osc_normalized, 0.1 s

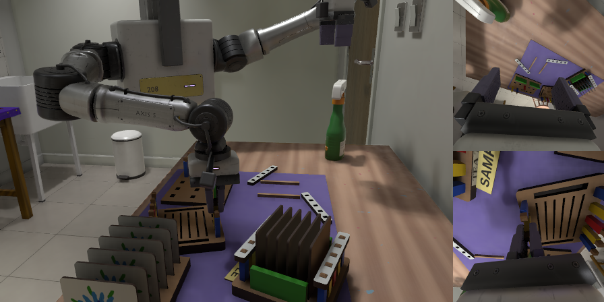R 614 -76 82, 0 0 -100, -28 -96 0, 9. L 450 340 378, 0 0 -100, 95 -31 0, 94. Base. Camera 1218 -311 413, -87 38 -32, 41 91 -3

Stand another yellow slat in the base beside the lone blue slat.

[-0.006, 0.005, -0.025, -0.002, 0.017, 0.001, 1.00, 0.000, 0.000, 0.000, 0.000, 0.000, 0.000, -1.00, 0.000, 0.000, 0.000]
